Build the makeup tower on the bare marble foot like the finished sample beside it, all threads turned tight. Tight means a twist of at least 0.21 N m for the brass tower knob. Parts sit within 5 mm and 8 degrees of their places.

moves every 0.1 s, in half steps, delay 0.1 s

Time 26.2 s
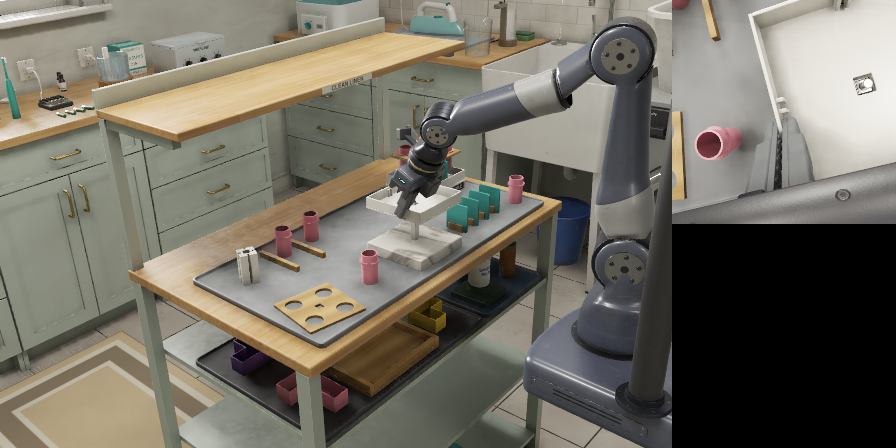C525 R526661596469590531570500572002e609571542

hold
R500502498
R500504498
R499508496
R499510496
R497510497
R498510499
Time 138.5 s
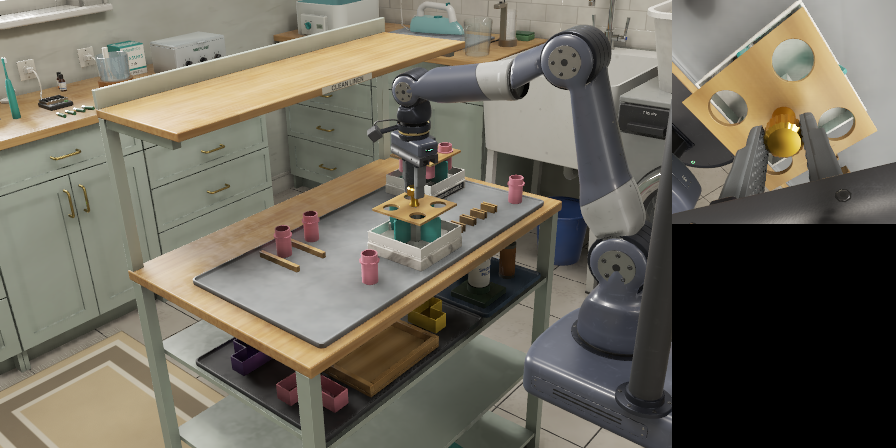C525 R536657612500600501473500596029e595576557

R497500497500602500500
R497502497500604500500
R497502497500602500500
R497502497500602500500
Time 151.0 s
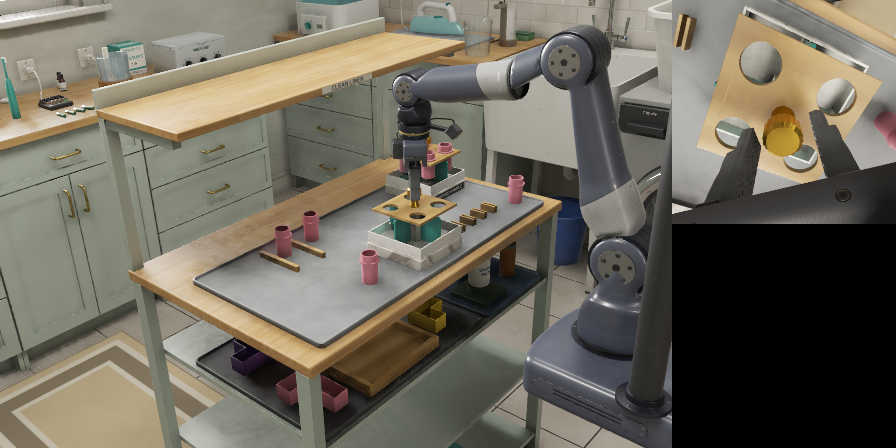C525 R535657612500600500503500400043e595576557

R499502496500410500500
R500502498500408502500
R498500499500408502500
R498500499500410500500
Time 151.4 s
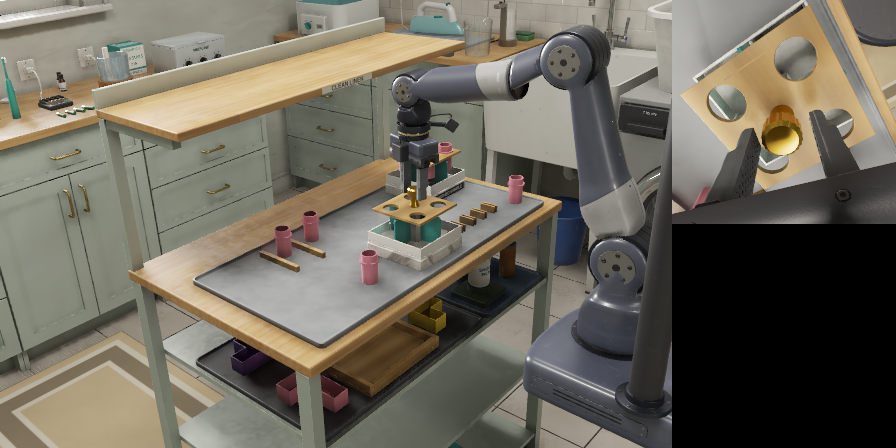C525 R535657612499600499564500424043e595576557

R497502497500440500500
R499502496502476500500
R500502498
hold
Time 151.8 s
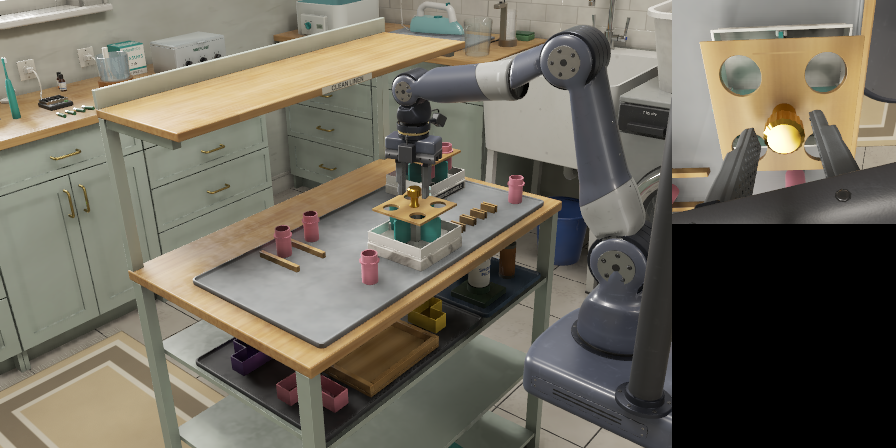C525 R535657612500600500588500452043e595576557

hold
hold
R499480496
R497460497
R489452499502494500500
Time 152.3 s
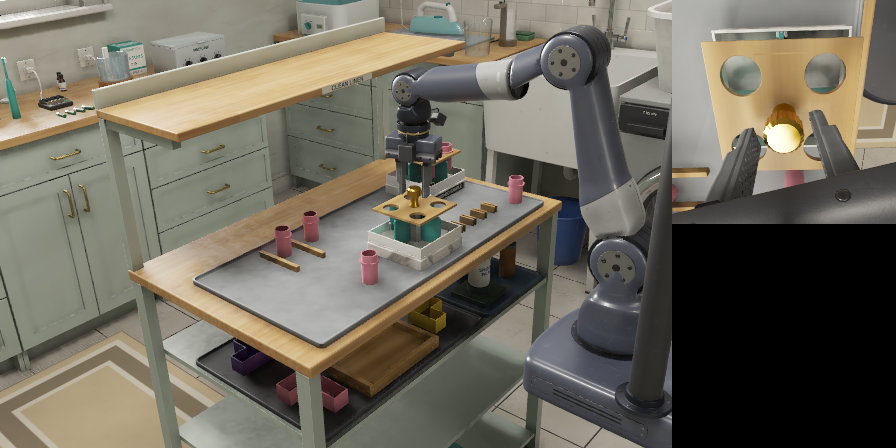C525 R535654612500600500587500451043e595576557

R479456499504486501500
R465474499507476502500
R452492499509468504500
R449502500511466503500
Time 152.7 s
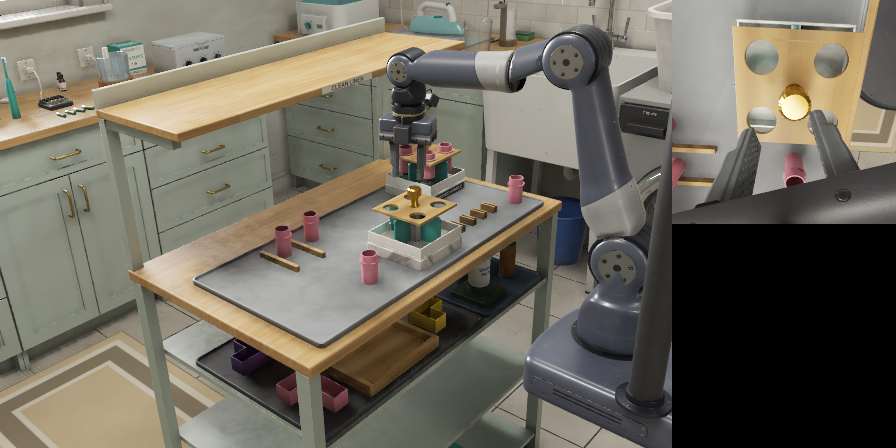C525 R530646612498600504593503464043e593576556

R447504501513464503510
R447508501511464503500
R447510501511466503500
R447514501511466503500
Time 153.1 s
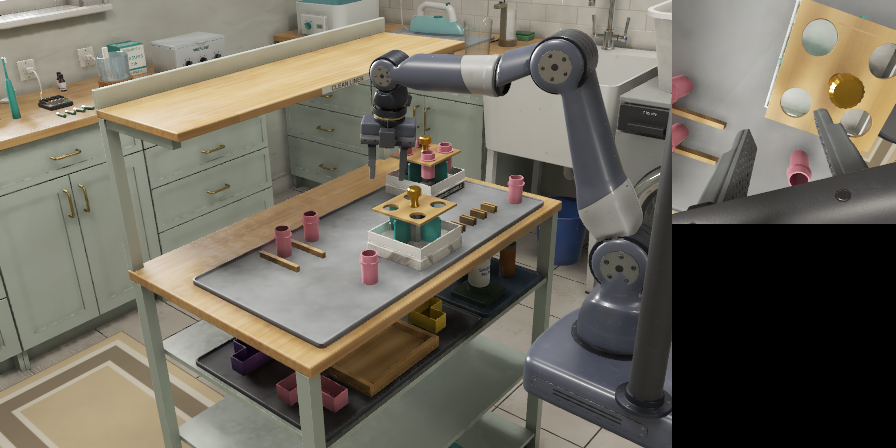C525 R518647612494599511599507490053e588579557

R447516501511466503500
R446518499512464505500
R448520498512464505500
R448520498511466503500
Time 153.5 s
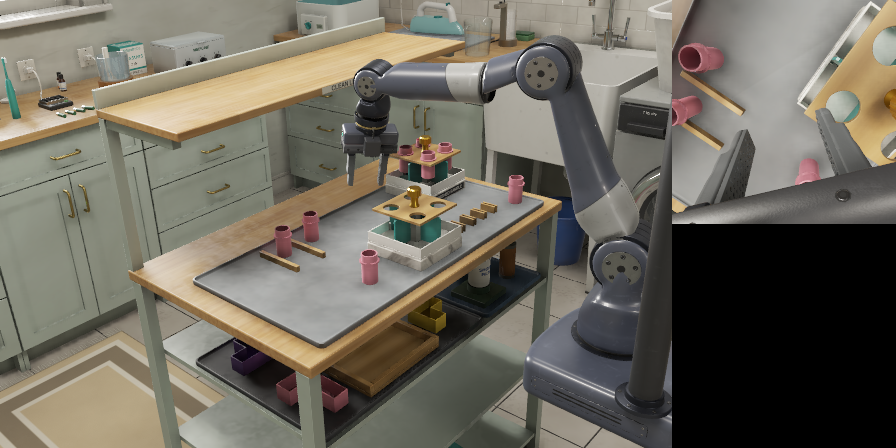C525 R507650613487598517598510518053e582581558

R446520499513466503500
R449518500514466505500
R449518500512464505500
R448518498511464503500
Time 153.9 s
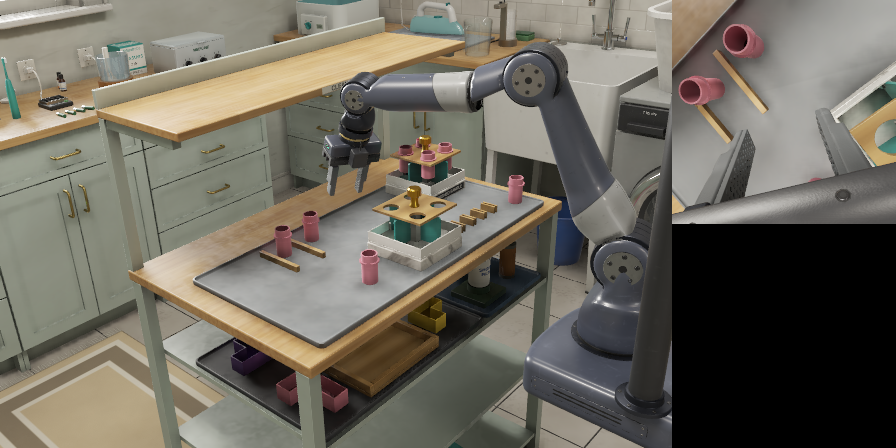C525 R495654613479595521589510544053e577584559

R448520498511464503500
R450520498511466503500
R450518498512466505500
R448516497512466505500
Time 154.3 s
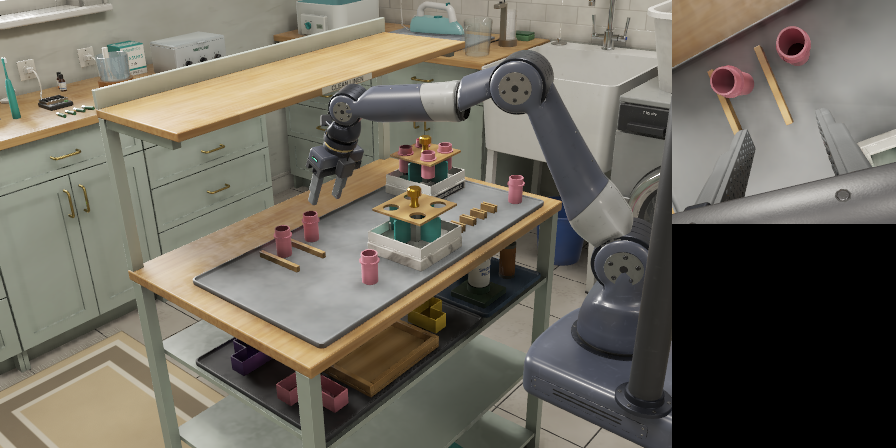C525 R484658613471593522574507567053e571588560

R446520497511464503500
R446520497511464503500
R450518498511468503500
R458514498509474504500
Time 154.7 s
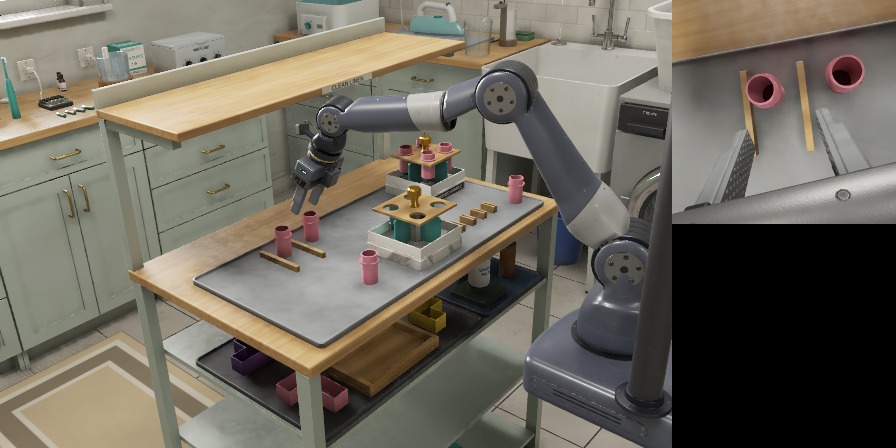C525 R473662613462590521553503585053e565593562

R470510497507482502500
R483506496504490501500
hold
hold
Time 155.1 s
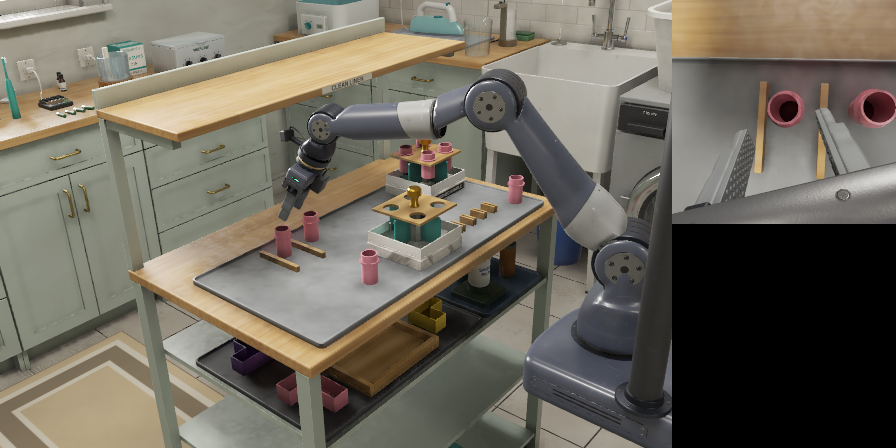C525 R467664613459589520543499590053e563595563

hold
R490520502
R481538505
R477546508
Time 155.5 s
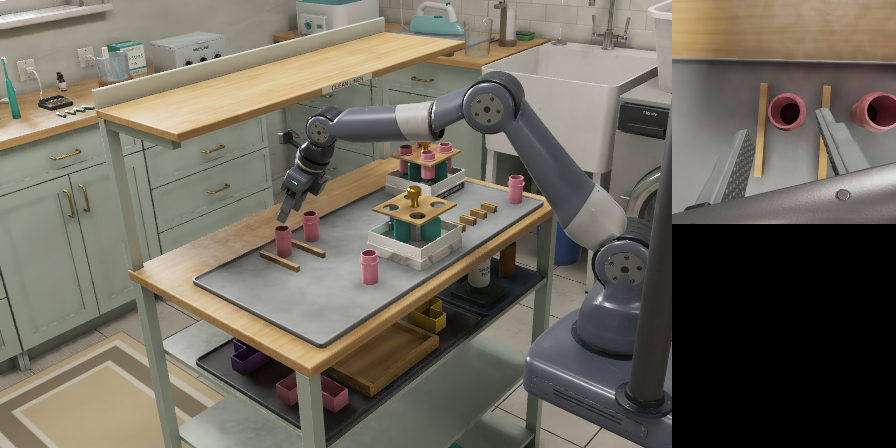C525 R466668613459589520543500590053e561597564

R479544507500500502500
R483538506
R486526503
R492516502
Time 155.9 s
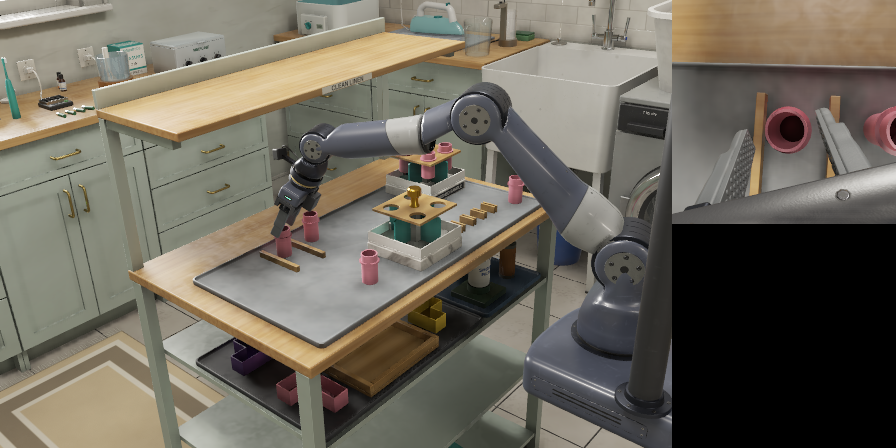C525 R462676615458589520543500590053e557602566

hold
hold
R499500496500500500474
hold
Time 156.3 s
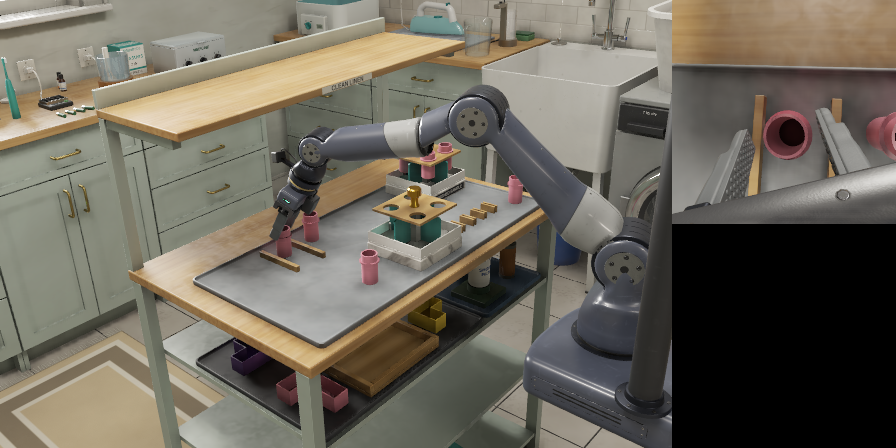C525 R462676615458589520543500590047e556603566

hold
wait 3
R498502499500500500494
hold
hold
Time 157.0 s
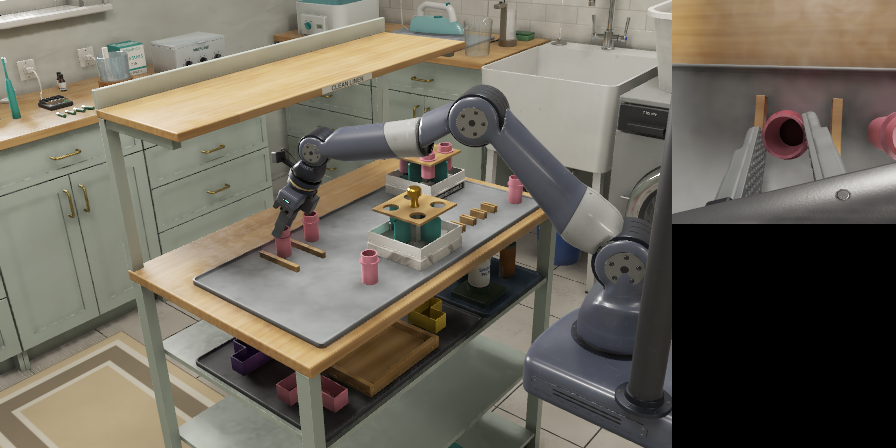C525 R462676615458589520543500590033e556603566

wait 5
R498502500
hold
hold
hold
R500484498
